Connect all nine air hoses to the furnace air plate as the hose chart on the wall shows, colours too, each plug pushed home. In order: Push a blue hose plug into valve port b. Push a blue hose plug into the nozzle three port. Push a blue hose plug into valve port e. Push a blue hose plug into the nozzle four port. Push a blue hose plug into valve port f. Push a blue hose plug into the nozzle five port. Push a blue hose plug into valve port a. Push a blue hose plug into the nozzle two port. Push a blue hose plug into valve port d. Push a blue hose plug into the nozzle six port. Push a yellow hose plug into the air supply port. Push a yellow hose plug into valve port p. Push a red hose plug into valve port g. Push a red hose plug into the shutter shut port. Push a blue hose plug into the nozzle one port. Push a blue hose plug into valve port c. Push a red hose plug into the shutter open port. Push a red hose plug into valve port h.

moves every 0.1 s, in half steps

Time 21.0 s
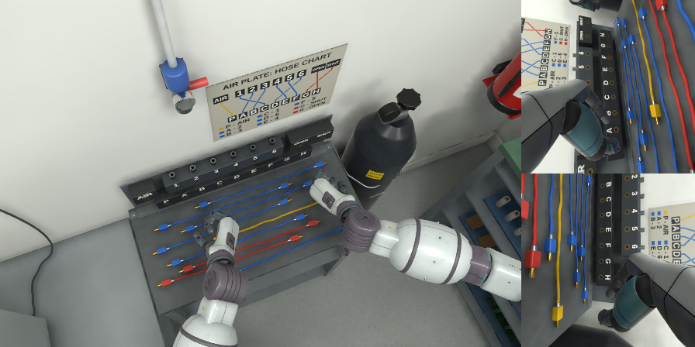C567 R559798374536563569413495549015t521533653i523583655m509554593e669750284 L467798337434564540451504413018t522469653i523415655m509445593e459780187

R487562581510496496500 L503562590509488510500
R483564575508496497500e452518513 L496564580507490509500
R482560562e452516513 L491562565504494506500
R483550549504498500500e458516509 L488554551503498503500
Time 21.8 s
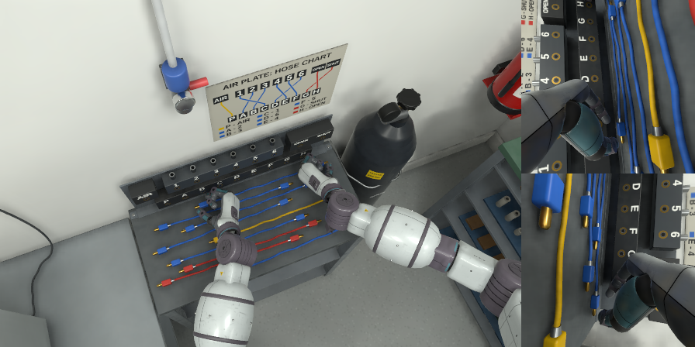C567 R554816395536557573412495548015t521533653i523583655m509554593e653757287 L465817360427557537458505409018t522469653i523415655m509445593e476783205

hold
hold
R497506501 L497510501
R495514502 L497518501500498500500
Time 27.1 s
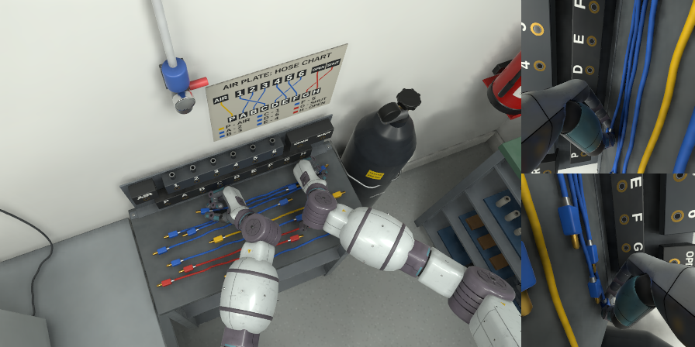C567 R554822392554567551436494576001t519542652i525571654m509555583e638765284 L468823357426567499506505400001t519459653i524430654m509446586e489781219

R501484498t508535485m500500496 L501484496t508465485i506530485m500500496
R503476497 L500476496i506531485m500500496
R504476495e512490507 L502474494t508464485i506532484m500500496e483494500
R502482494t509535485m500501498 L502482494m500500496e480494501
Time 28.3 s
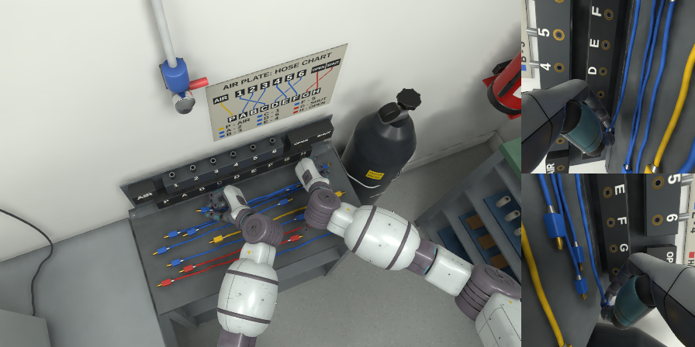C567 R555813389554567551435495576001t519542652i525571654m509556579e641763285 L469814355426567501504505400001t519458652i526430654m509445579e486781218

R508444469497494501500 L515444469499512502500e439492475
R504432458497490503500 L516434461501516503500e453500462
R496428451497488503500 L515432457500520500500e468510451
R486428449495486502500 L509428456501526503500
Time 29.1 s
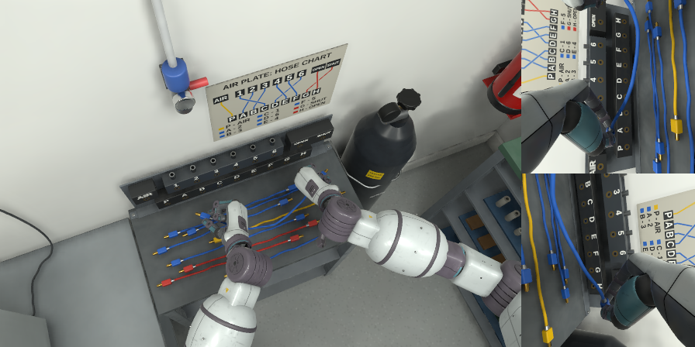C567 R547787370539573557420496560001t520542652i525571654m509556579e655757286 L472788339429563531465507407001t519458652i525430654m509445579e461778198

R450452454493478506500e500482517 L496462468501540503500
R441460459491478505500 L499480476501540503500
R433474462491478505500 L502500484501540503500
R424480470492478503500t511536484 L505516493502540501500t512464484i506531485
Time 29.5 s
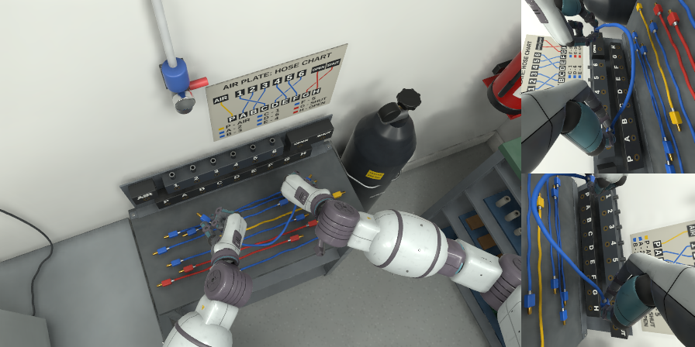C567 R535779362527576558412496547001t520542652i525571654m509556579e653754290 L473784336439561550440506420001t519458652i525430654m509445579e444770188

R419488472492478503500 L506530500502540501500
R418492474491480505500 L509540504502540501500
R424494476493480506500e458498518 L508542507501538503500
R435494480494484504500e466494514 L499546519500532500500
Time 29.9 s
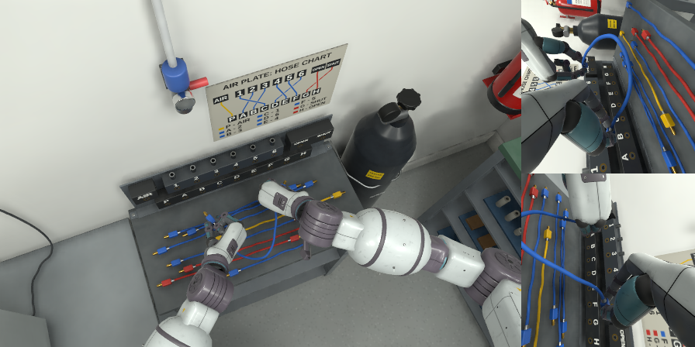C567 R517778357517580558406496534001t520542652i525571654m509556579e643755293 L475792337453559565421505439001t521459653i524430654m509445579e433761184

R452494485497488503500e474496511 L494552532500524500500
R470498490497492503500 L486554546501516498500
R487504495 L484560552
R497496501499498502500 L478548554500504500500
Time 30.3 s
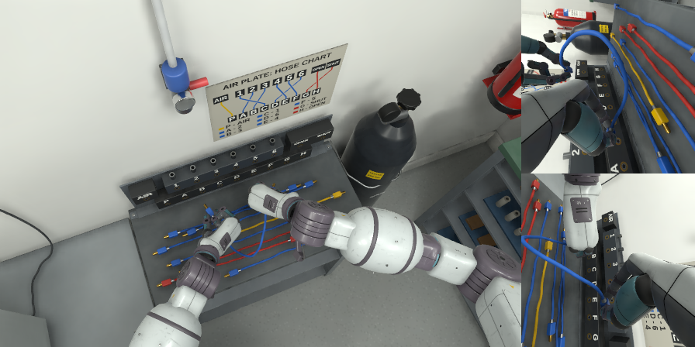C567 R512777355514581557404495529001t520542652i525571654m509556579e639754295 L472804347460559570416506446001t521459653i524430654m509445579e430756191

Rt511536484i505469485 L481544548500502500500
L484534539
L489524528
L493514519
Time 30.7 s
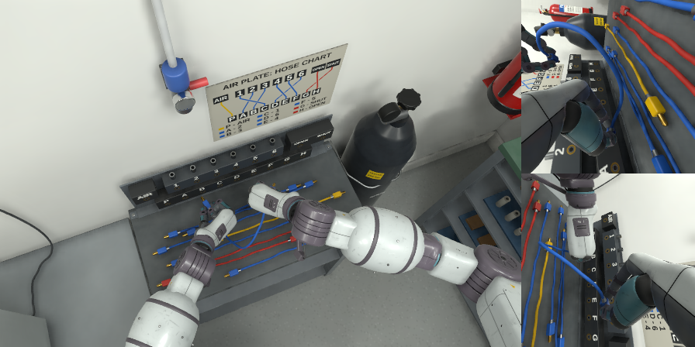C567 R512777355513581557404495529001t521542652i525571654m509556579e639754295 L469810354460559570415505447001t521459653i524430654m509445579e431755199

L497510512
R500500500 L500504506
hold
hold
hold
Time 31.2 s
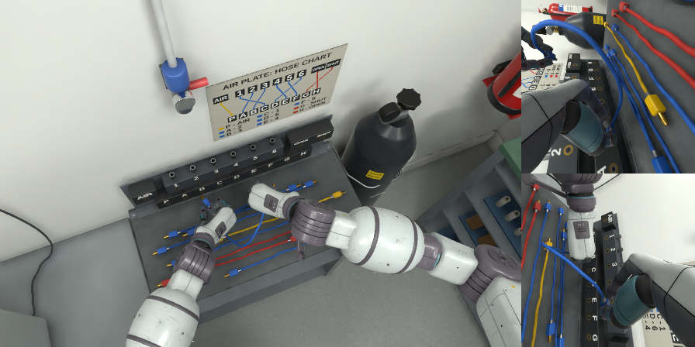C567 R512777355513581557404495529001t522542652i525571654m509556579e639754295 L469811356460559570415505447001t522459653i524430654m509445579e432755201

hold
hold
R499500497
Li506530486
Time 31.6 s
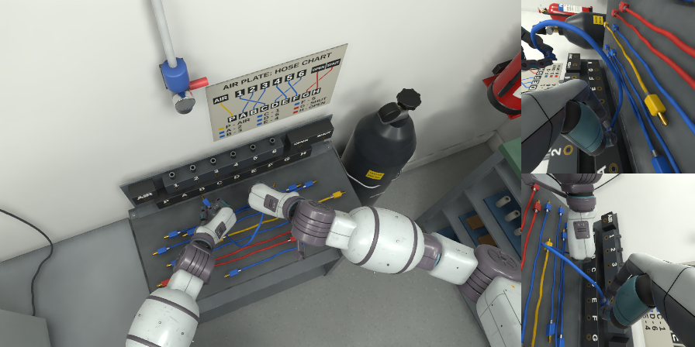C567 R512777355513581557404495529001t522542652i525571654m509556579e639754295 L469811356460559570415505447001t522459653i524430654m509445579e432755200

hold
hold
hold
hold
hold
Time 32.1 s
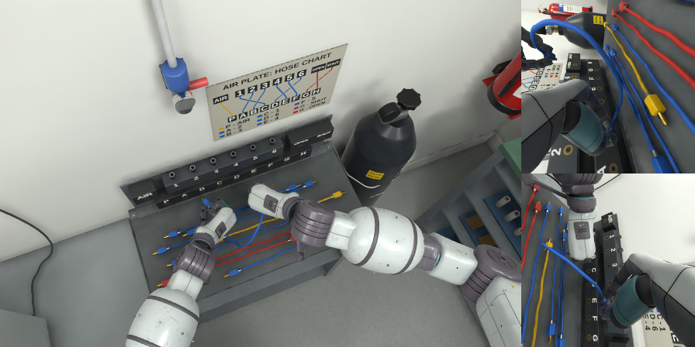C567 R512777354513581557404495529001t522542653i525571654m509556579e639754295 L469811356460559570415505447001t522459653i524429654m509445579e432755200

hold
L499500502498510499500
Rt511537483 L497500503496522499500
L491496505496524499500
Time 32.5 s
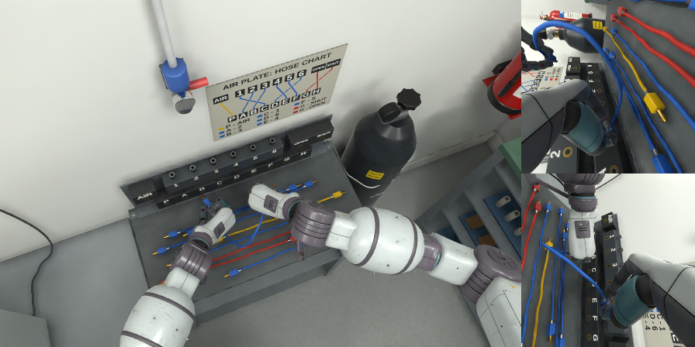C567 R512777354513581557404495529001t522541653i525571654m509556579e639754295 L469811356465560572412505453001t522459653i524429654m509445579e427747204

L490500503496520499500
L495502502494518498500
L492498503496512499500
Rt507537484 L490496504
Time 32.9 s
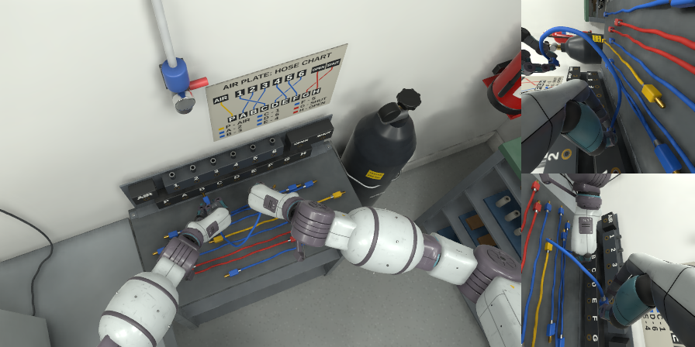C567 R512777355513581557404495529001t525541653i525571654m509556579e639754295 L467811357474561575407505464001t522459653i524429654m509445579e418728214

L497504503
L496498509
L496498509498502499500
L496498509
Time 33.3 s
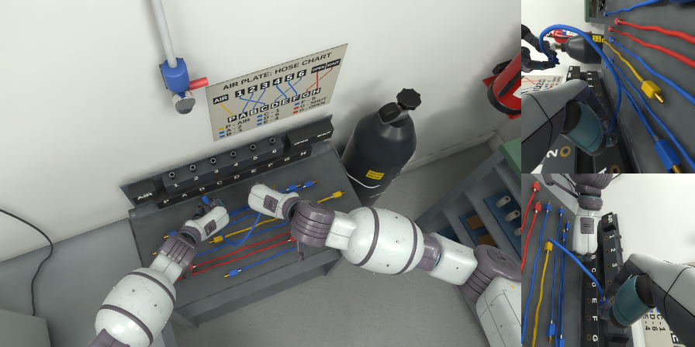C567 R512777354513581557404495529002t525541653i525571654m509556579e639754295 L467811358475562574407505465001t523459653i524429654m509445579e418724217

L494498515
L491502516
L488502519t504464484i506531485
L487504516
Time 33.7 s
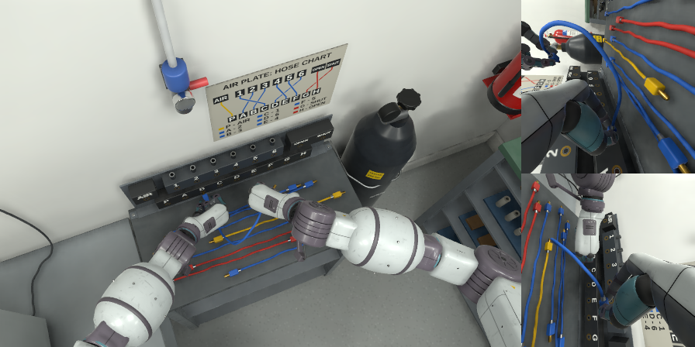C567 R512777354513581557404495529002t525541653i525571654m509556579e639754295 L466811360476562574406505466001t526458653i524429654m509445579e418720221

L487502516
L484502517
Rt506537484 L486504518
L485504522
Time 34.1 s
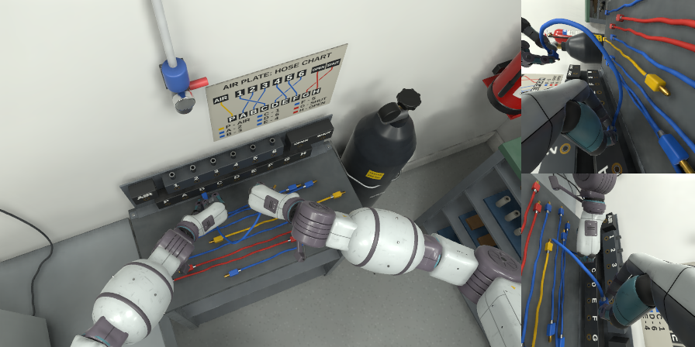C567 R512777354513581557404495529001t525541653i525571654m509556579e639754295 L466811361476563574406505466001t525458652i525429654m509445579e418717223

L499502502500500500500t501466485i506533483
L501504498
hold
hold
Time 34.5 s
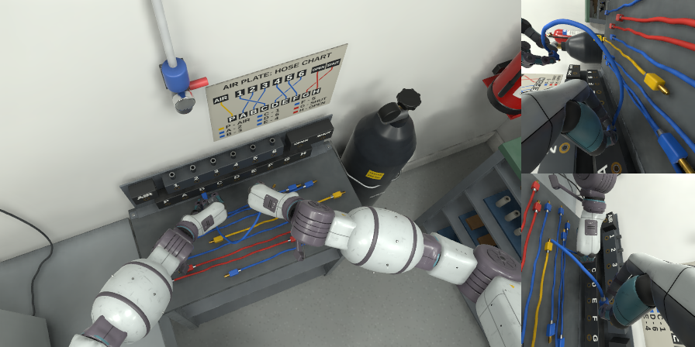C567 R511777355513581557404495529001t524541653i525571654m509556579e639754295 L465811361476563574406505466000t525457652i524428654m509445579e418717223

hold
hold
hold
Rt505536484
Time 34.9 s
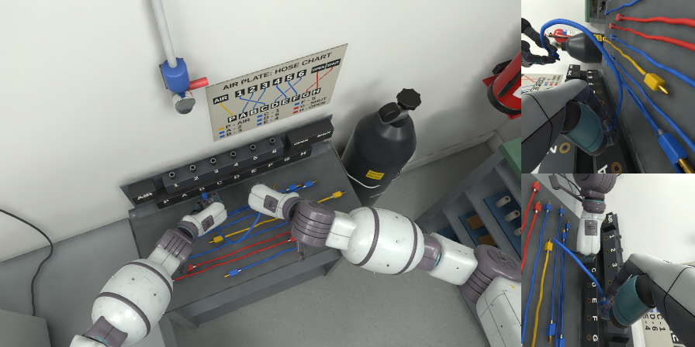C567 R512777354513581557404495529001t524541653i525571654m509556579e639754295 L465811361476563574406505466000t524457652i524428654m509445579e418717223

hold
hold
hold
hold
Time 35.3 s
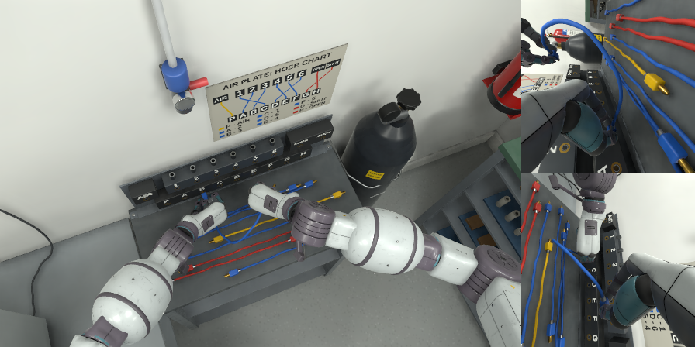C567 R512777354513581557404495529001t523541653i525571654m509556579e639754295 L465811361476563574406505466000t524457652i524428654m509445579e418717223

hold
hold
L498502506
L494502510
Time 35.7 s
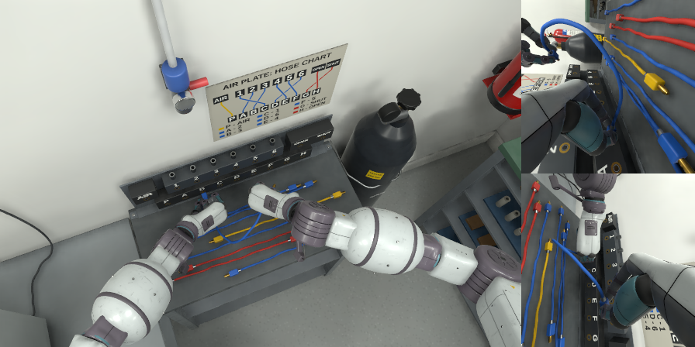C567 R512777354513581557404495529001t523541653i525571654m509556579e639754295 L465811361476563574406505466000t525457652i524428654m509445579e418717223

L492502514497502501500
L487502521496504500500
L483502526496504499500
L481502527496504499500
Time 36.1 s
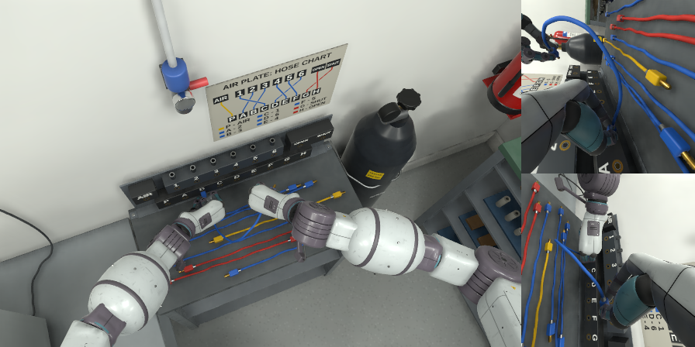C567 R512777354513581557404495529001t523541653i525571654m509556579e639754295 L464811362479564574405505468000t525457652i524428654m509445579e419708230

L482504523496504500500
L483502521
L490504515
L494504510
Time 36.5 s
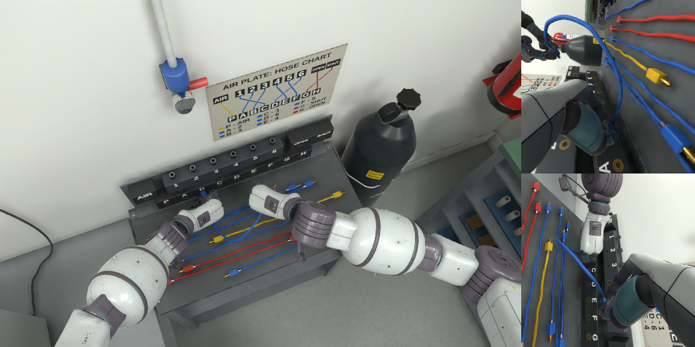C567 R512777354513581557404495529001t523541653i525571654m509556579e639754295 L464811362480566573405505470000t526457652i525428654m509445579e420702235

L494504509
hold
hold
hold
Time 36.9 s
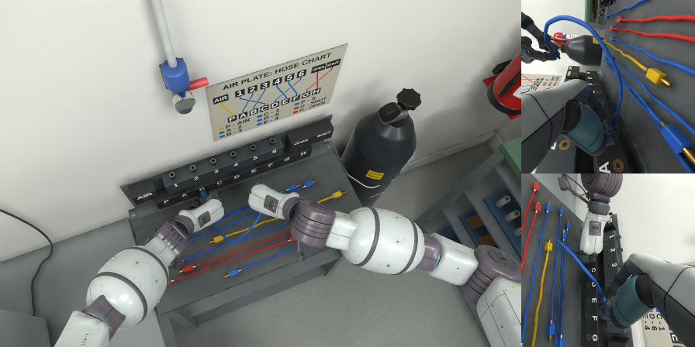C567 R512777354513581557404495529001t523541653i525571654m509556579e639754295 L464811362480566573405504470000t525457652i524428654m509445579e420703234

hold
L494502509t500483494i503518493
L496502505t501500500i500501500
L497500501502498501500t500501500i500499500
L499496497
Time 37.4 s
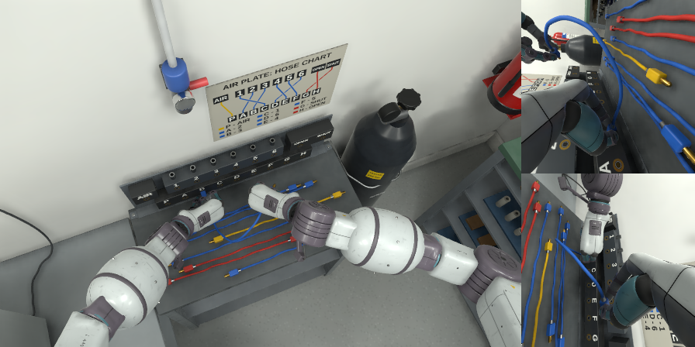C567 R512777354513581557404495529001t523541653i525571654m509556579e639754295 L464811362479565573405504469003t526458652i524425655m509445579e419704233

L503490488t499501500
R500500500502498501500 L506480479i500501500
R501498498504492500500 L511476468i500501499
R501500496504486500500 L510470463i500501499
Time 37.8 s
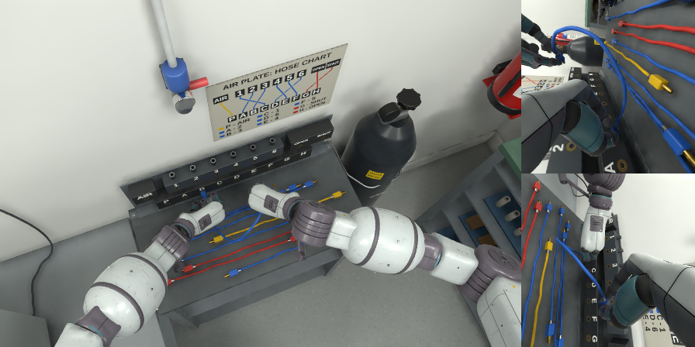C567 R512777355512580559404495526001t523541653i525571654m509556579e640754295 L465807359479565573405504469004t526459652i524425655m509445579e416706226

R503500497506480500500 L510468463t499501500i500499500m500502504
R501502496510474502500 L508468464500498500500t497502501m500501509
R495504496510470502500 L503468465499494497500i500498501m500499507e481546428
R487506490511470500500t505536484 L496466462497488497500t497501501m500500504e488564418
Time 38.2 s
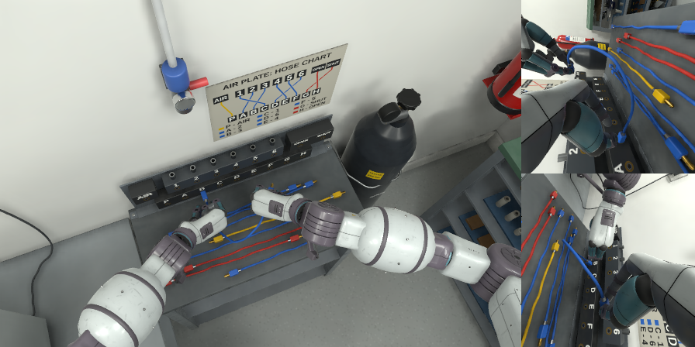C567 R511778354501576565401493509001t523541653i525571654m509556579e647751295 L467801351478566572406504467005t523461653i524424655m509446586e411712213

R475506488511474500500 L486464460495478496500i499499500m500500503e494570413
R464508481508476501500 L477462461493472495500t499500500m500500503e500566418
R459512479506478500500 L471462458494466493500m500500503e504560426
R456510480506480500500 L467460459492464493500m500500503e504546435
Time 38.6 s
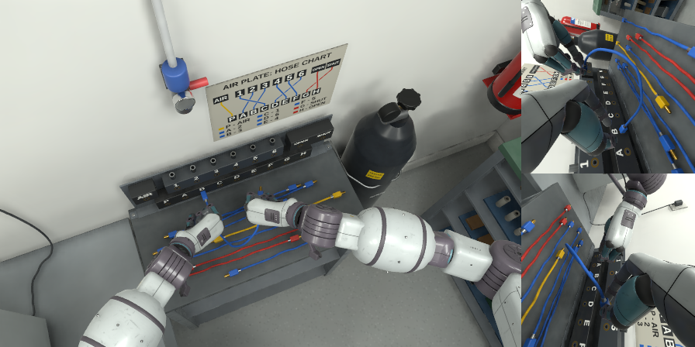C567 R504779351489572569401493491001t521542652i525571654m509556579e647749297 L462793342467570563414506449006t522461653i523423655m509446589e411725197

R456512480506480500500 L469464460492462493500m500500503e504534448
R455510482508480501500 L469462459492462493500m500500503e502522458
R456514480506480500500 L471464458491462494500
R456512480506480502500 L471464460491464494500
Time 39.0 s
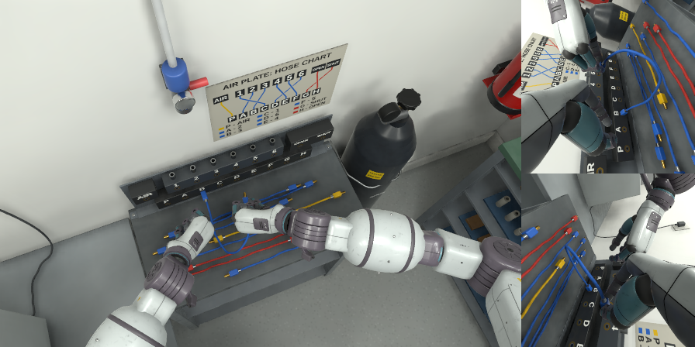C567 R494782346479568570403494476001t520542652i525571654m509556579e642748299 L455785332456576548431506428006t522461653i523423655m509446593e411730187

R456508491506482502500 L474466464493468495500
R458514503504484500500 L476470469493472495500
R461516523504488500500 L484480476495478496500
R463516539502492501500t509536484 L489484485497484497500
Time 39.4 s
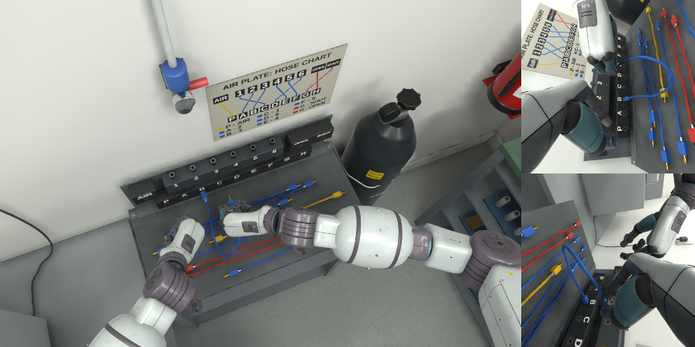C567 R485784347471565570406495465001t520542652i525571654m509556579e636746302 L449779325451579536447505415006t522461653i523423655m509446593e410730183

R468516552 L495496491496490499500
R473512556500498500500
R481510548 L500500500
R487508538
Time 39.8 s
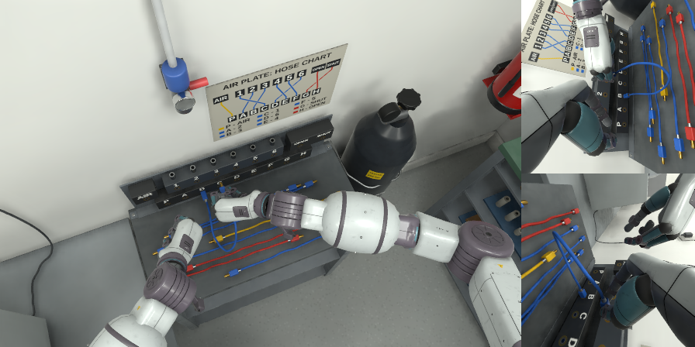C567 R479787358470565570407495464001t521542652i525571654m509556579e629742306 L448778324450580532451504413006t522461653i523423655m509446593e410730183

R492502525
R495500513
R498500506
hold
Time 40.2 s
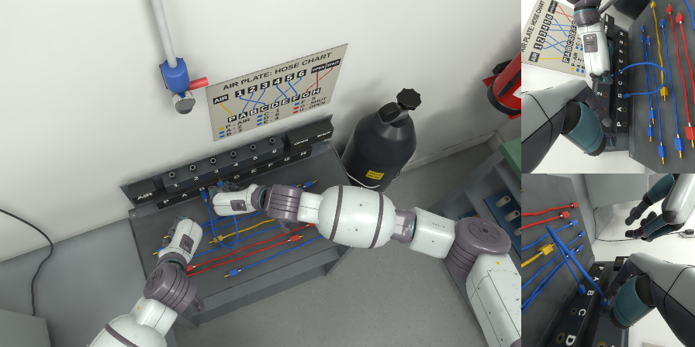C567 R477788361469565570407495464001t521542652i525571654m509556579e627740307 L448778324450580532451504413006t522461653i523423655m509446593e410730183

hold
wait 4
Rt510536484
hold
hold
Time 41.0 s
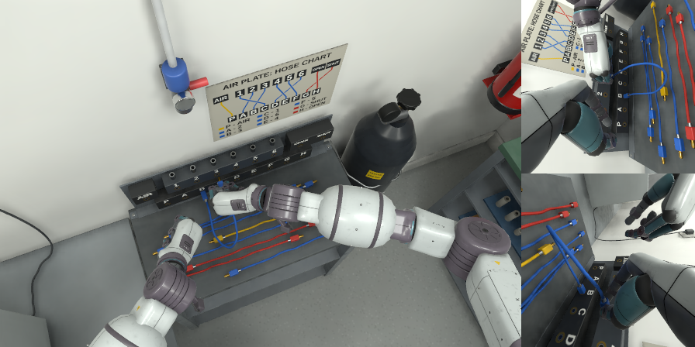C567 R478788361469565570407495464001t521542652i525571654m509556579e627740308 L448778324450580532451504413006t522461653i523423655m509446593e410730183

hold
hold
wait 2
R499500502500494500500
R499500508499488502500
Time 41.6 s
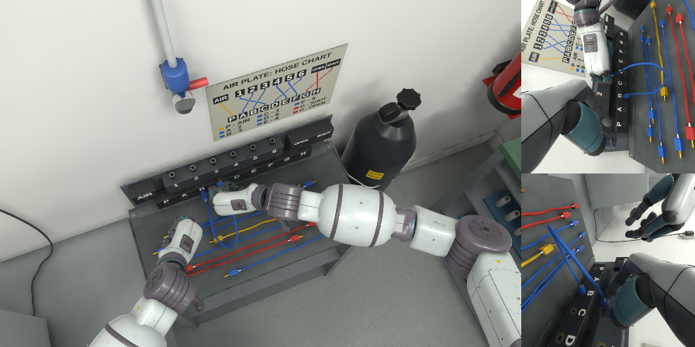C567 R477788362467565569408495461001t521542652i525571654m509556579e627739308 L448778324450580532451504413006t522461653i523423655m509446593e410730183

R499498513497488501500
R498500510
R497500507
R498502506
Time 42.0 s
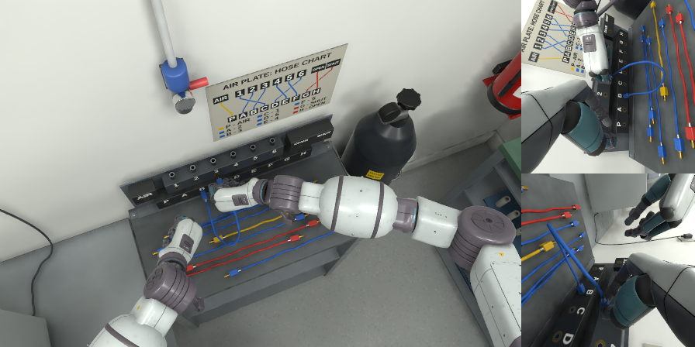C567 R477788364465566567410495457001t521542652i525571654m509556579e627733312 L448778324450580532451504413006t522461653i523423655m509446593e410730183

R497498507500498500500
R496500509
R496500511
R497500512
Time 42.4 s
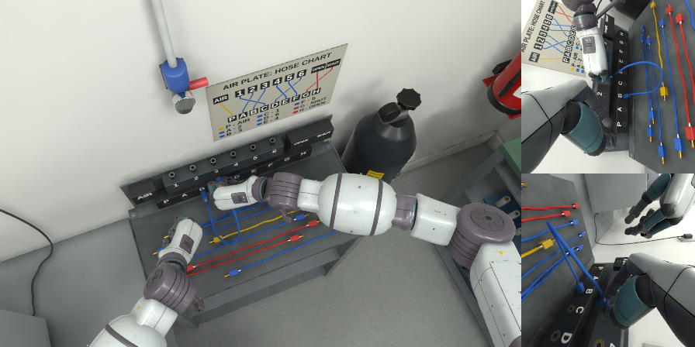C567 R476788365464566566410495456001t522542652i525571654m509556579e626732313 L449778324450580532451504413006t522461653i523423655m509446593e410730183

R497500514500498500500
R497500514
R497502512
hold
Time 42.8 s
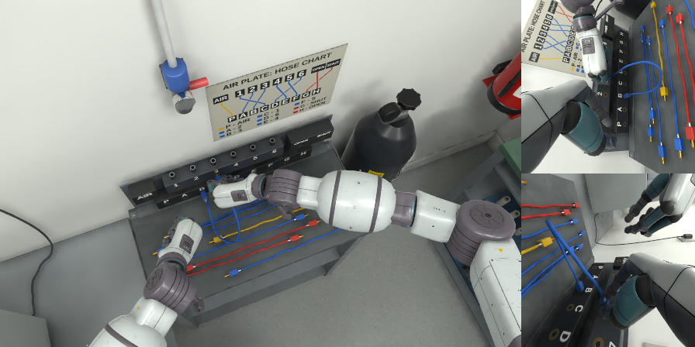C567 R476788366463566566411495456001t522542652i525571654m509556579e625730314 L448778324450580532451504413006t522461653i523423655m509446593e410730183

hold
Rt509537484i505469486
hold
Rt508532487i504472487
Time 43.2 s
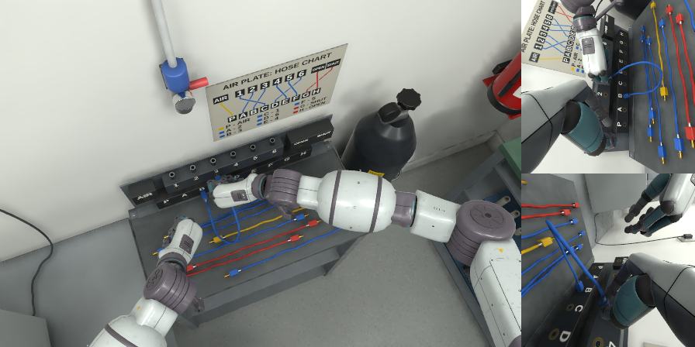C567 R476788366463566566411495455001t522542652i525572654m509556579e625730314 L449778324450580532451504413006t522461653i523423655m509446593e410730183

R499500504t504515495i502486495
R500500500t500499500i500499500
R501502496i499500500
Rt500499500
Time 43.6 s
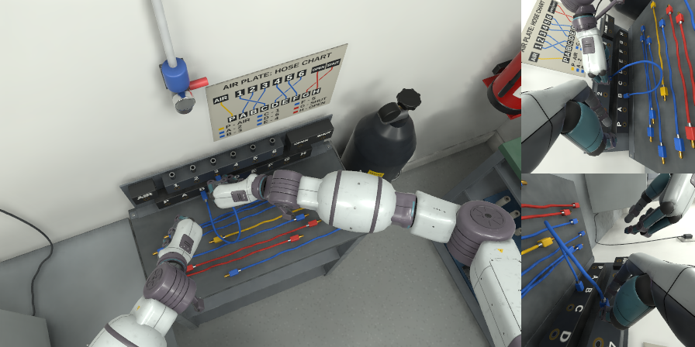C567 R476788366463566566411495456004t522539653i526573655m509556579e626730314 L448778324450580532451504413006t522461653i523423655m509446593e410730183

R501500498494502498500i499500499
R501500496485506494500t500499499i499501499
R501500496481508493500t500498499i499502499
R500502496482510491500
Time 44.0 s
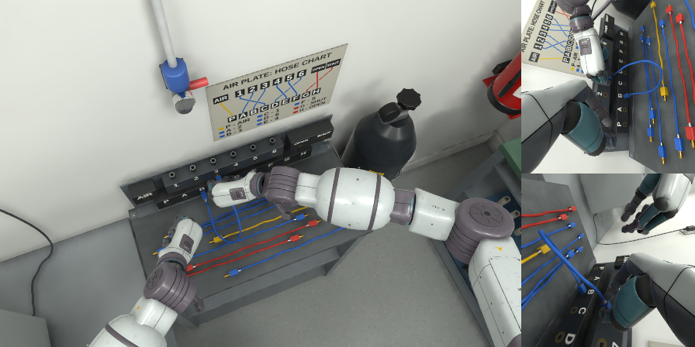C567 R476788365469573561409494460007t522538652i525575654m509556579e624729314 L448778324450580532451504413006t522461653i523423655m509446593e410730183

R501502496488508493500
R501500498t500500501i500502501m500498504
R502500501498500499500m500497505
Ri499502501m500499509
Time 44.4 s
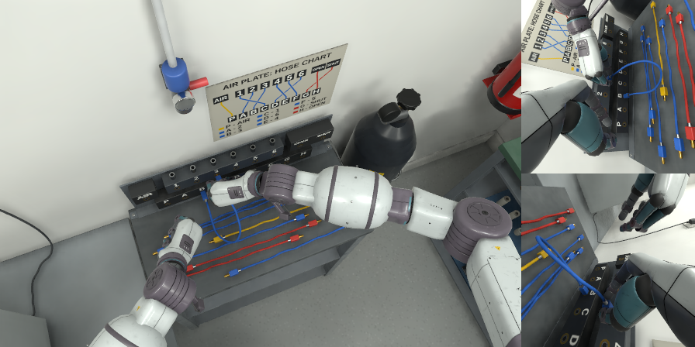C567 R477788364472576558407495462007t522537653i524577655m509553583e623728315 L449778324450580532451504413006t522461653i523423655m509446593e410730183

Ri499501500
Ri499500500m500501509
Rt500503500i500496500
R500500500498500499500t500504500
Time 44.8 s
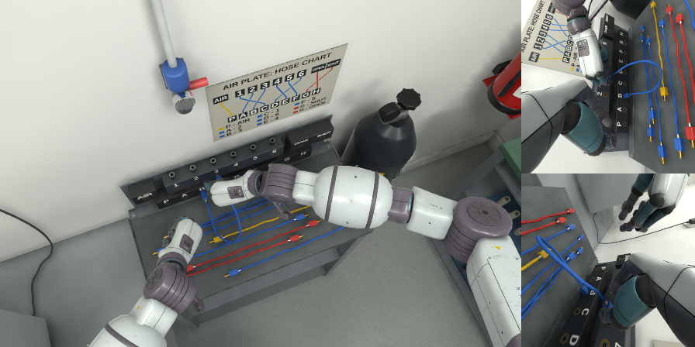C567 R477789364472576558407495462006t522539653i524576655m509554593e623728315 L448778324450580532451504413006t522461653i523423655m509446593e410730183

Ri501495500
Rt500499500i501495500
R499500502t500508498i501491497m500500499
R500500506t502522492i504478491m500500496
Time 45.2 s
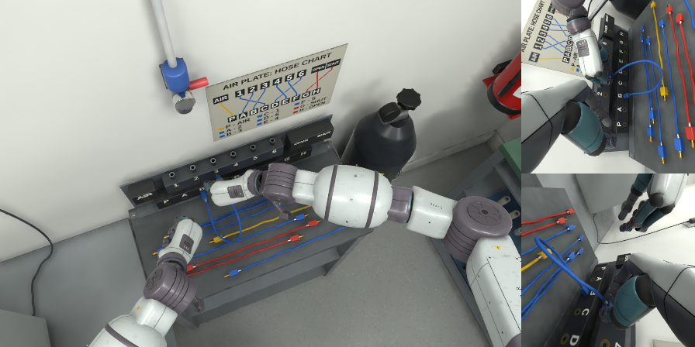C567 R477789365472577558408495462002t522540653i524572655m509554593e622728315 L448778324450580532451504413006t522461653i523423655m509446593e410730183

R499500513500498500500t504536485i506467483
R498498516t504536484i507466483m500500496
R498498521502498501500t504535485m500500496e492482510
R496500526502498501500m500500496e490482509
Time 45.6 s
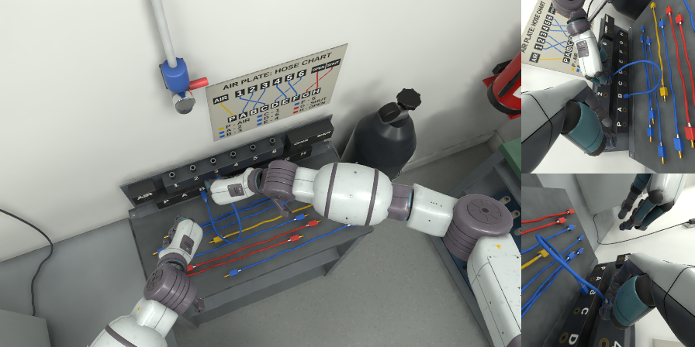C567 R477788365471577557408495461000t523542652i524571654m509554587e622726316 L449778323450580532451505413006t522461653i523423655m509446593e410730183

R496500531502498501500m500500496
R496500531500498500500m500500496
R499502519500500500500
R503502510m500500496
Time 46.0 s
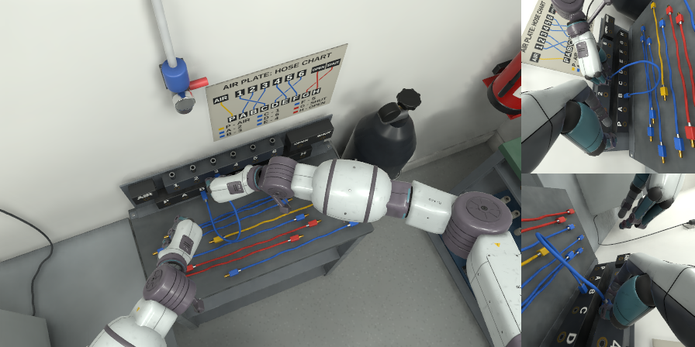C567 R476788366470577556409495460000t524542652i524572654m509554583e621724317 L448778323450580532451505413006t522461653i523423655m509446593e410730183

R501502507
R501502507502502501500
Rm500501498
R503500510
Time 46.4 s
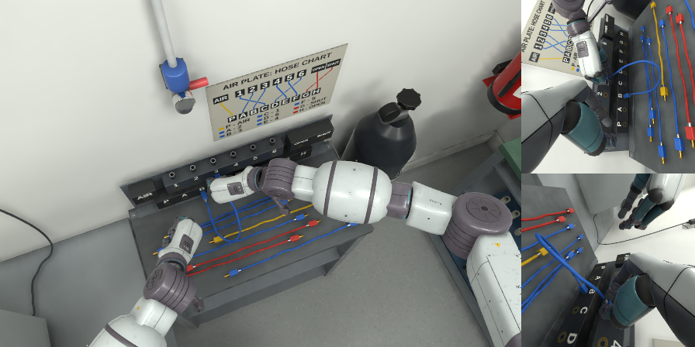C567 R476788366471577557408494460001t523543652i524572654m509555579e621725316 L448778324450580532451504413006t522461653i523423655m509446593e410730183

Rt503531488i506469485
R501500507t501514496i503485495
Rt500499500i500500501m500499501
R502500501500500500500i499500500
R503498497i499500500
R504488489t500499500i500499499
